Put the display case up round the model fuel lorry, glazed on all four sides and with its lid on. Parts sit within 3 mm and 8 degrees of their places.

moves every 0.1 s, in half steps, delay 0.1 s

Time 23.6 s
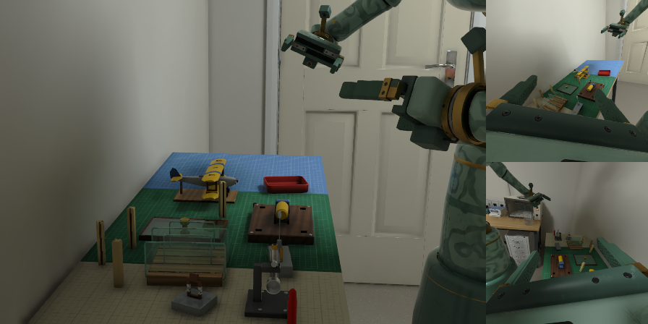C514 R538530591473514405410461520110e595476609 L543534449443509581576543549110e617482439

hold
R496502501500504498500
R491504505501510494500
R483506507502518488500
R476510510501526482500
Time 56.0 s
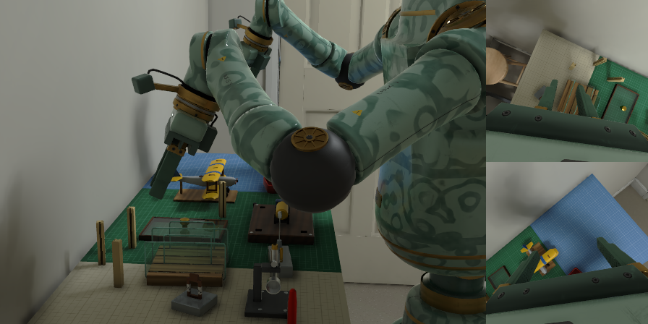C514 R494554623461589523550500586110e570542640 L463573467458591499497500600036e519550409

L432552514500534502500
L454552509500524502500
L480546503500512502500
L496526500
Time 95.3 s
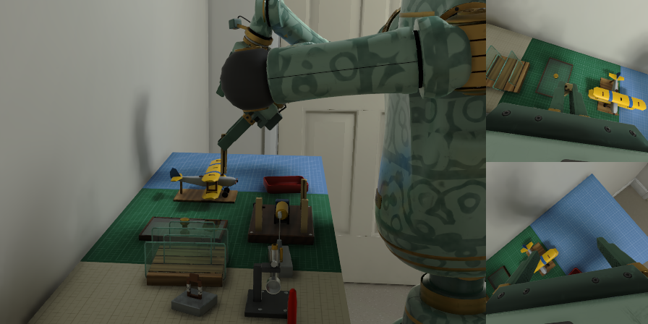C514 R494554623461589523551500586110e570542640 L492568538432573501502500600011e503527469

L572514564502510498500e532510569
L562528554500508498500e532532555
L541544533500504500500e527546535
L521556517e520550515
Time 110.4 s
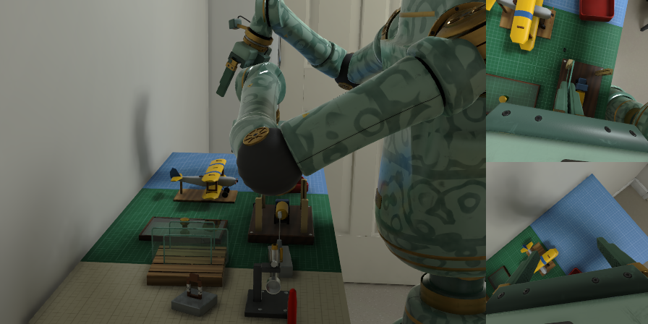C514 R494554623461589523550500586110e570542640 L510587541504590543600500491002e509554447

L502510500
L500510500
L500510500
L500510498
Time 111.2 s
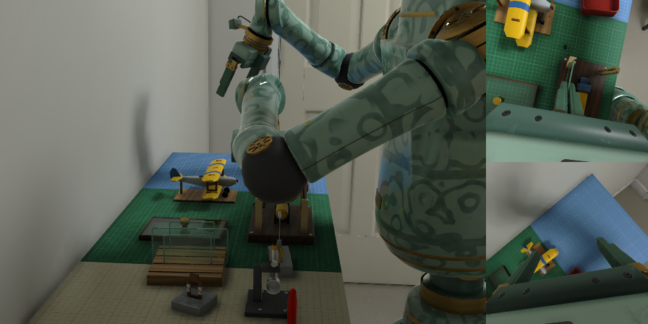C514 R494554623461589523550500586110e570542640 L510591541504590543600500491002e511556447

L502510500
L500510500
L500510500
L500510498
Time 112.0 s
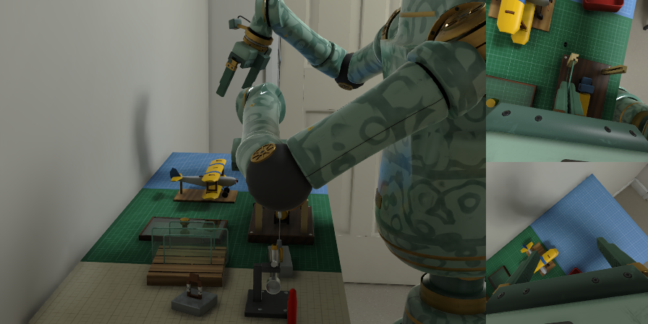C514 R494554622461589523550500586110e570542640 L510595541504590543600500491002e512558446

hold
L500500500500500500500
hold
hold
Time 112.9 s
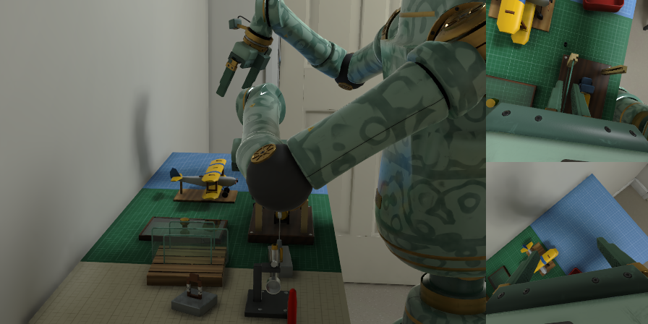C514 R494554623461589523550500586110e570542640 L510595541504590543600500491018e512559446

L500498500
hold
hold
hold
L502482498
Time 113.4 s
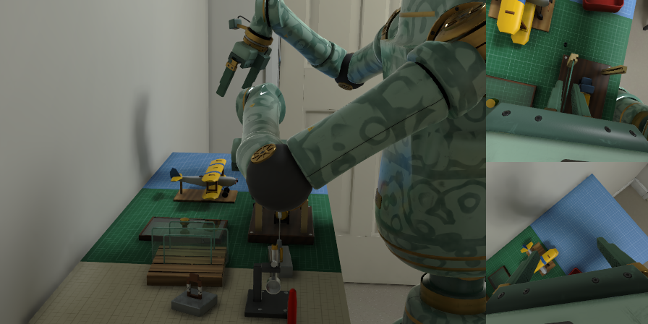C514 R494554623461589523550500586110e570542640 L510595541504590543600500491018e512559446

L502464498
L500444500
L500432500
L500438500
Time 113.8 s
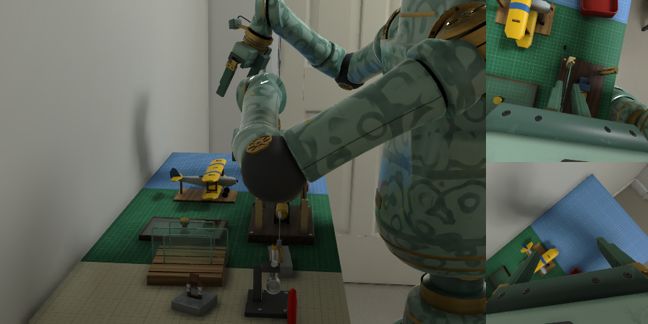C514 R494554623461589523550500586110e570542640 L510586541504590544600500491018e508552447

L500456500
L500476500
L500490500
L502498500
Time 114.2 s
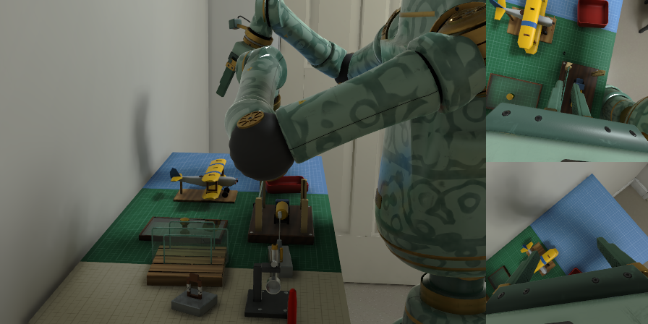C514 R494554623461589523550500586110e570542640 L510579541504590543600500491018e506548447

hold
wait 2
B499498500
B495491500
B490481500
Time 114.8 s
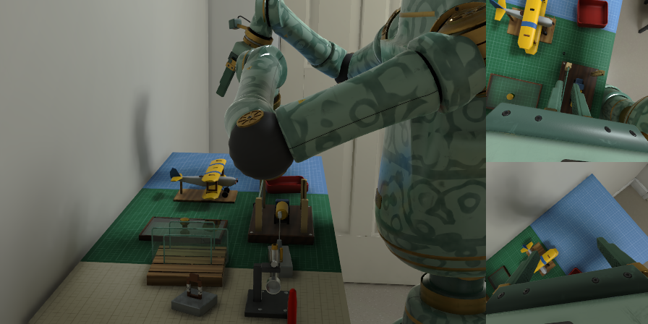C514 R494554623461589523550500586110e570542640 L510578541504590543600500491018e506548448

B487473500
B484469500
B484469500
B486472500
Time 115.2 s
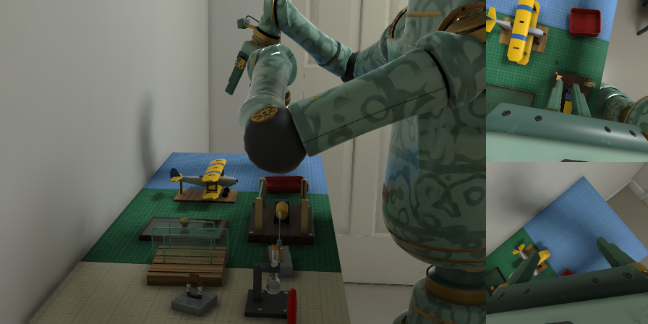C514 R501554634461589523551500586110e578542653 L518579553504590543600500491018e514548461

B490479500
B494489500
hold
hold
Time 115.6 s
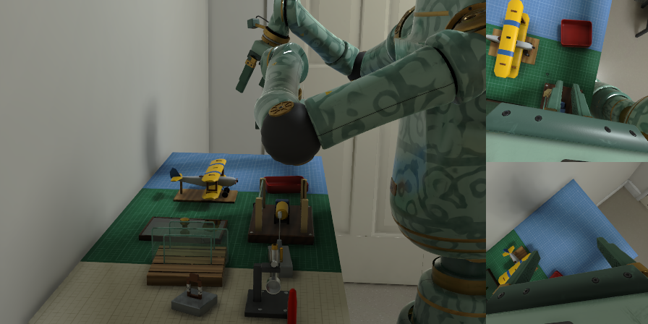C514 R506554642461589523550500586110e581542658 L522578560504590543600500491018e518548466

hold
hold
hold
hold
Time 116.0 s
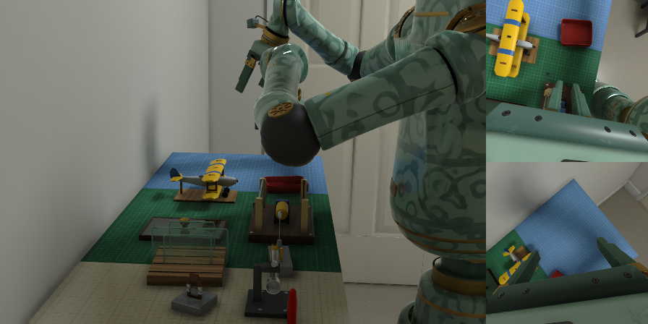C514 R506554641461589523550500586110e581542658 L522578560504590543600500491018e518548466

L500500496500498500500
L492500488500492500500
L485500474500484500500
L473500455500474500500
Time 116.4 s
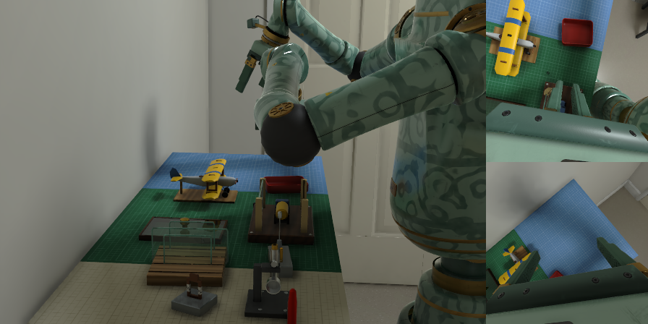C514 R505554641461589523550500586110e581542658 L521579559503590543600500493018e518548465

L468500443500466500500
L464500439500464500500
L462500437498462500500
L462502435498460500500
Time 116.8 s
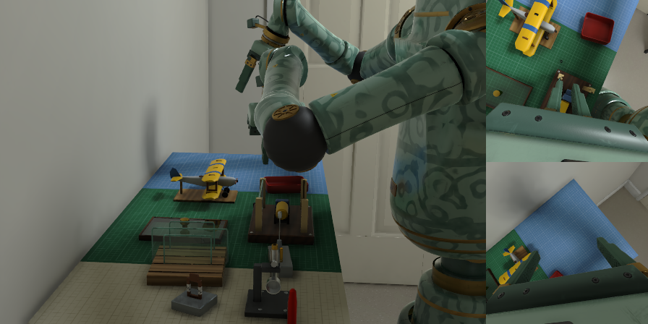C514 R505554641461589523550500586110e581542658 L514579546492590543598500519018e519546451

L462502435498460500500
L464502435500462498500
L464500435500462500500e516498450
L464502435498462500500
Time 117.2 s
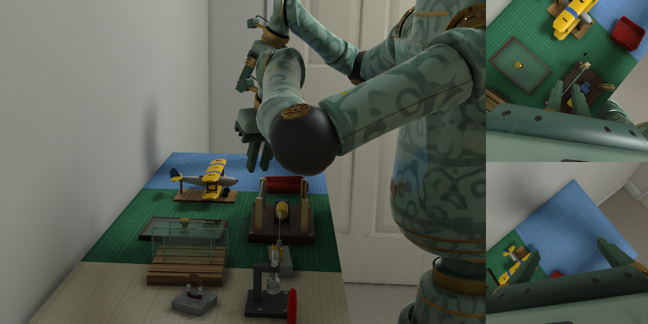C514 R505554641461589523550500586110e581542658 L505579532481590538589499546018e522545439

L464502435498462500500
L462500433498462500500
L462502433498462500500
L464502435500462500500
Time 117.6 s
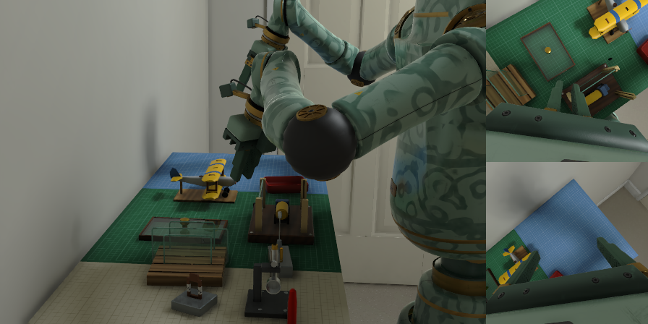C514 R505554641461589523550500586110e581542658 L498580520473591532574499567018e524543432

L464500435500462500500
L466500435498462500500
L464502433498460500500
L464502433498460500500
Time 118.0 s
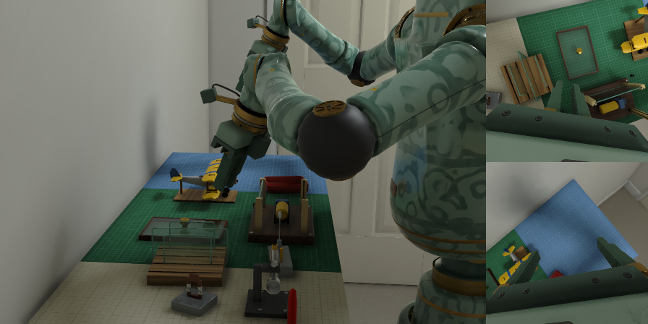C514 R505554641461589523550500586110e581542658 L490580504465591521549499587018e529540423

L466500433498462500500
L468500433500462500500
L466502433500462500500
L468508435498464500500
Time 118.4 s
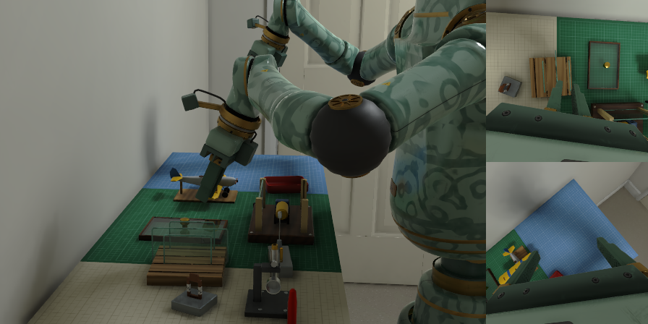C514 R505554641461589523550500586110e581542658 L482581490460591510522499597018e532538417

L472516443498468500500
L483530465498480500500
L494538486500492500500
L502526500
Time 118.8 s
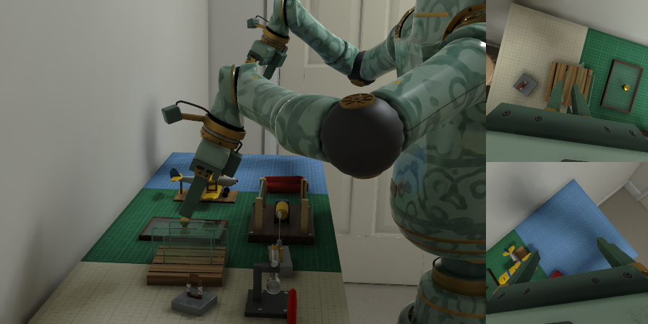C514 R505554641461589523550500586110e581542658 L477585480460592501504500600018e534539416

L502508500
hold
hold
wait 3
L500516502
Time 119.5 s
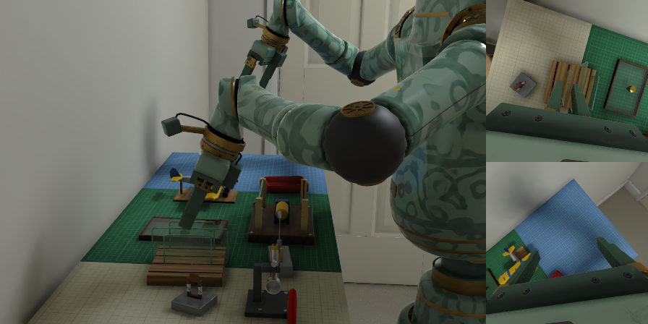C514 R505554641461589523550500586110e581542658 L477588480460592502504500600018e534540416

L500532502498500500500
L502538502
L502534502
L502530500
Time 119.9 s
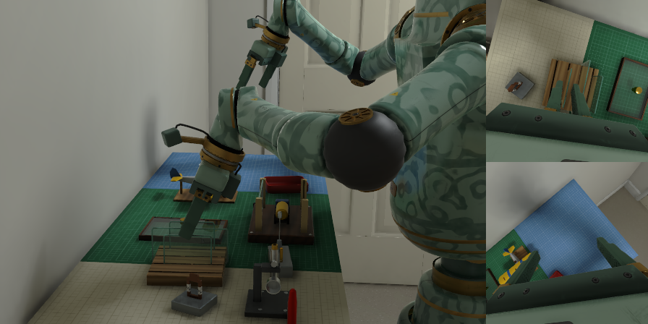C514 R505554641461589523550500586110e581542658 L477594481460592501504501600018e535543417

L500526500
L500516500
hold
hold
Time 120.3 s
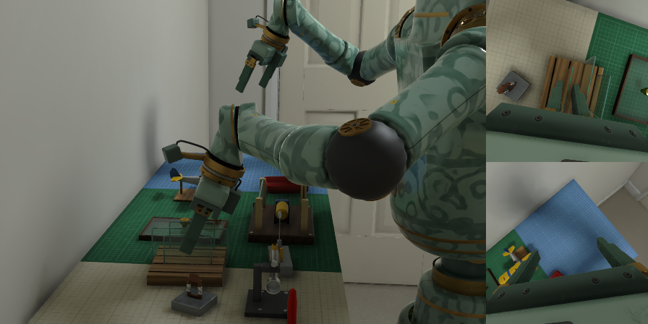C514 R505554641461589523550500586110e581542658 L477599481460592501503501600018e535545417

L502498500500500500482
hold
hold
hold
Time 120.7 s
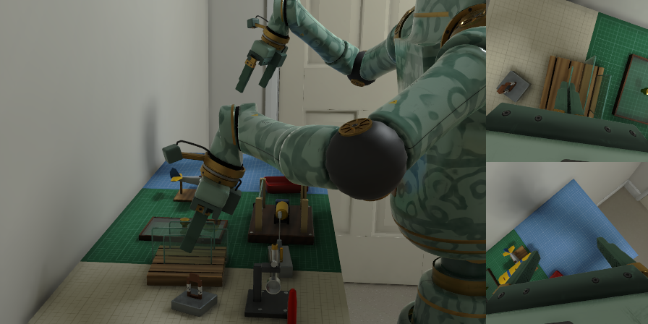C514 R505554641461589523550500586110e581542658 L477599481460592501503501600002e535545417

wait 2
L500476500
L500450500
L500422500
L506408502
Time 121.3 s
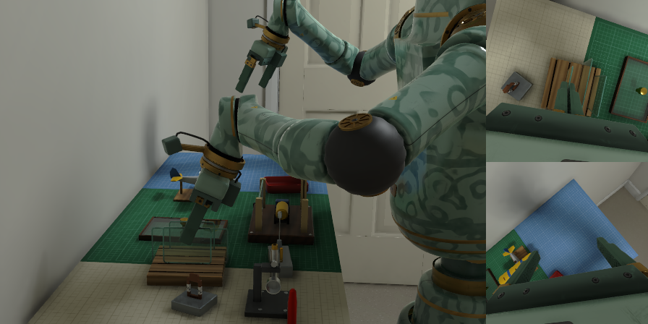C514 R505554641461589523550500586110e581542658 L477592481460592501504501600002e534541417

L523406519500502500500
L543422539
L564448560500502500500
L576472572500504500500
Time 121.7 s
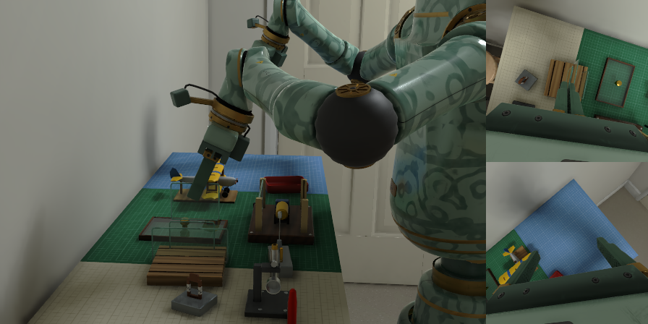C514 R505554641461589523550500586110e581542658 L483574486459591501504500600002e529533419

L582488577500504500500
L584496577502504500500
L582500575
L582500575500504498500
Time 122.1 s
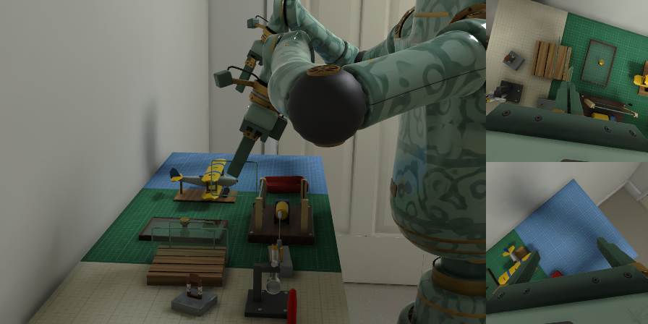C514 R505554641461589523551500586110e581542658 L498572500459591503507500600002e523530426

L582500575500504498500e459480589
L576502568500504500500
L553516548
L527528525
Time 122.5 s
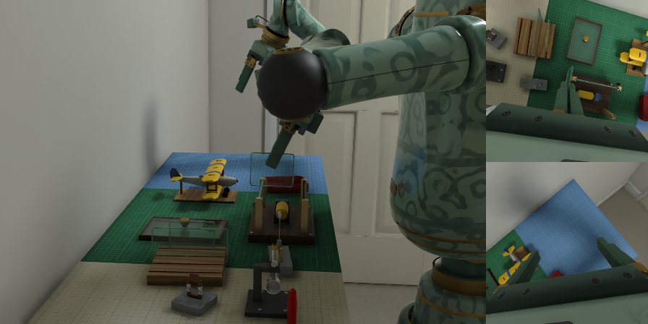C514 R505554641461589523551500586110e581542658 L515572515459591503509500600002e515526444

L510522508
hold
hold
hold
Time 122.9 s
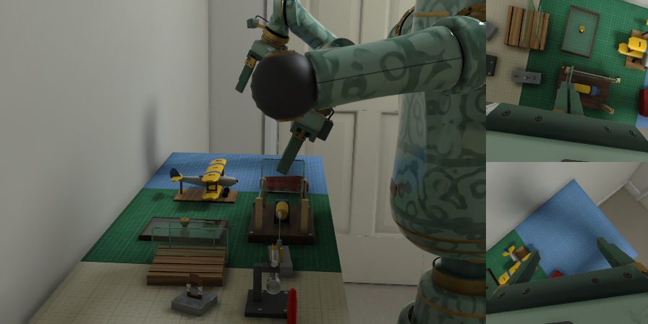C514 R505554641461589523550500586110e581542658 L518576518459591504510500600002e514528449

hold
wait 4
L500502500
L502506500502500500500
L502510500
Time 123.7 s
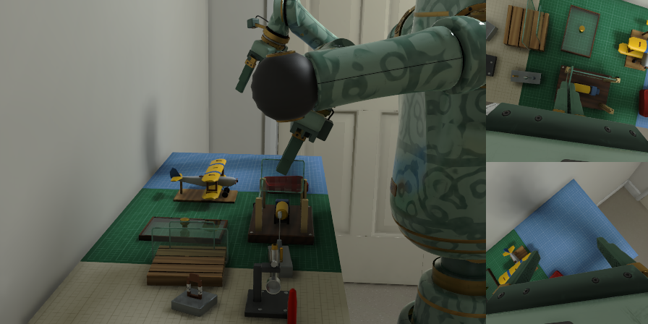C514 R505554641461589523550500586110e581542658 L518577518459591504510500600002e514528449

L500510500502500498500
L500510500
L502510500
L502510500
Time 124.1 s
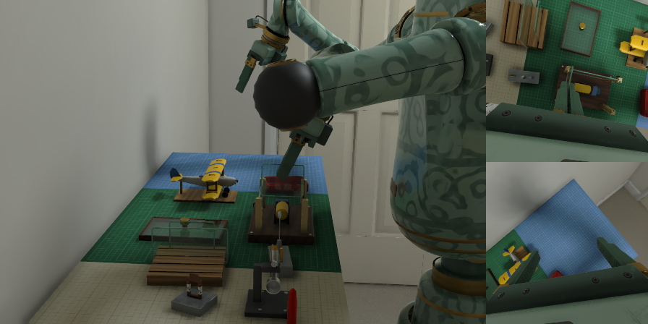C514 R505554641461589523550500586110e581542658 L518579518460592505510499600002e515531448

L502510500
L500510500
L500510500
L500510500
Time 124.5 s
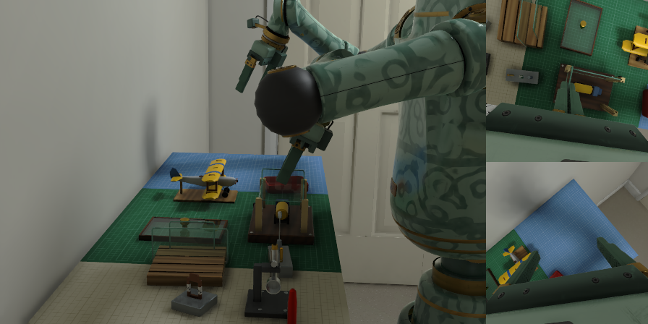C514 R505554641461589523550500586110e581542658 L518581519460592505510499600002e515533448

L500510500
L500510500
L502510498
L502510498
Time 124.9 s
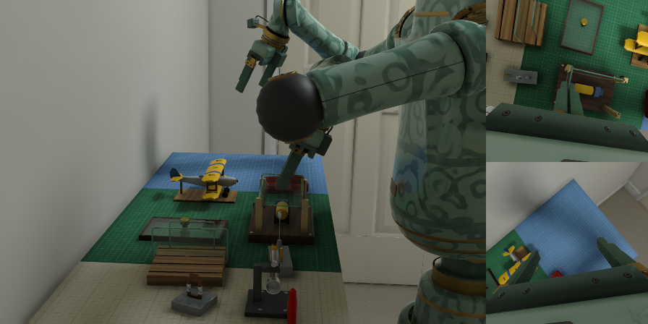C514 R505554641461589523550500586110e581542658 L518584519460592505509499600002e516535448

L502510500e504516500
L500510500e506516502
L500510500
L502510500
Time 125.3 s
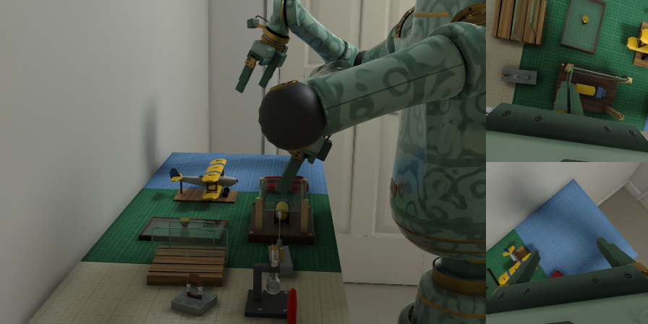C514 R505554641461589523550500586110e581542658 L518586519460592505510499600002e517538447

L502510500
L500510500
L500510500
L502510498
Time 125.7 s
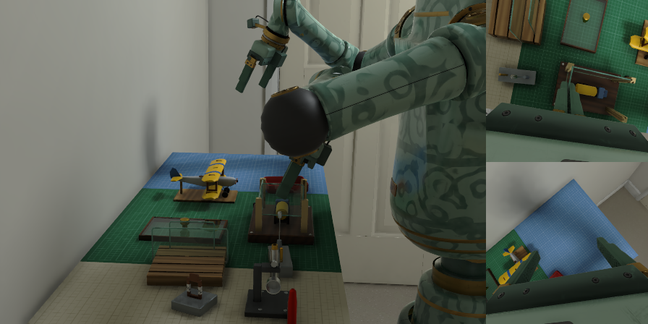C514 R505554641461589523550500586110e581542658 L518588519460592505510499600002e517540447

L502510498
L500508500
L500510500
L502510500
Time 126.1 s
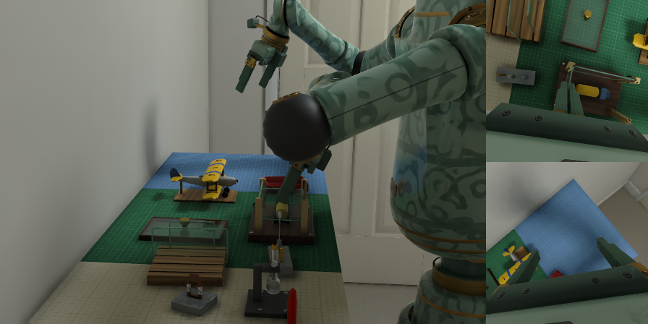C514 R505554641461589523550500586110e581542658 L518591519460592505510499600002e518542447

L502510500
L500510500
L500510500
L500510500
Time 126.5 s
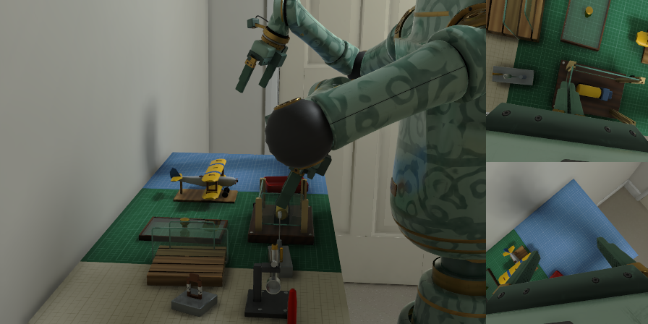C514 R505554641461589523550500586110e581542658 L518593519460592505510499600002e519544447

L502510500
L502510498
L500510498
L500508500
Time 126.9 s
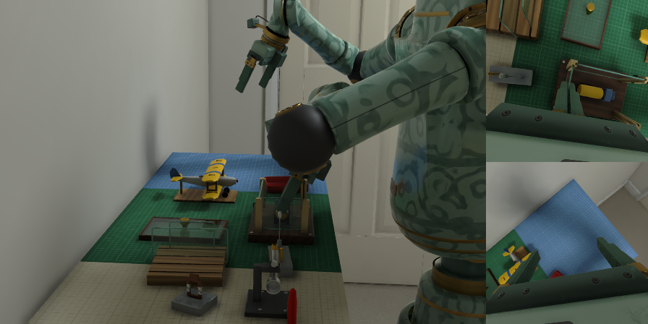C514 R505554641461589523550500586110e581542658 L518595519460592505509499600002e520545446

hold
L502498500
hold
hold
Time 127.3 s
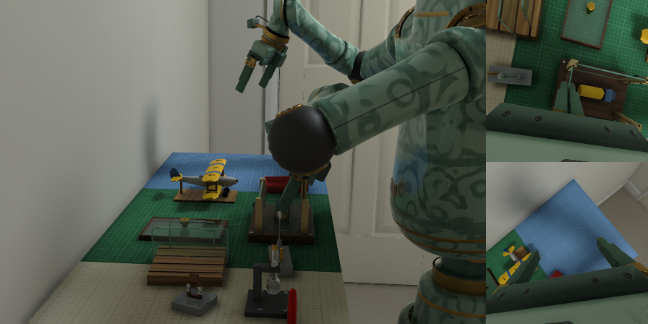C514 R505554641461589523550500586110e581542658 L518595519460592505509499600002e519545446

L500500500
hold
hold
L500500498500500500516
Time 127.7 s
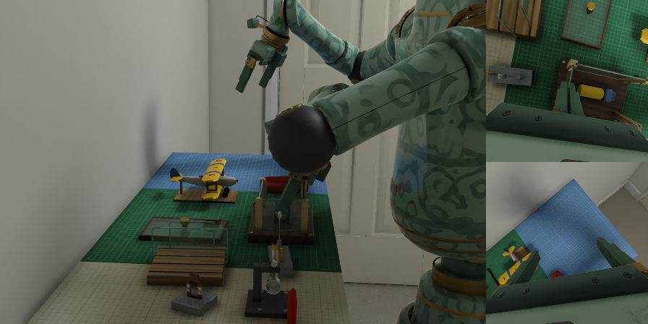C514 R505554641461589523550500586110e581542658 L518595519460592505510499600002e519545446

hold
L502498500
L502498500
hold
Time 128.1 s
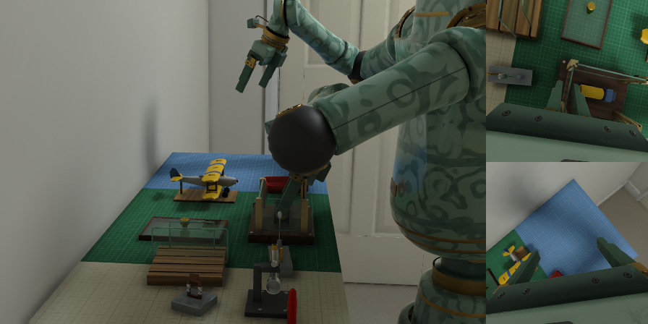C514 R505554641461589523550500586110e581542658 L518595519460592505510499600018e519545446

hold
L500480500
L498460498
L488442492
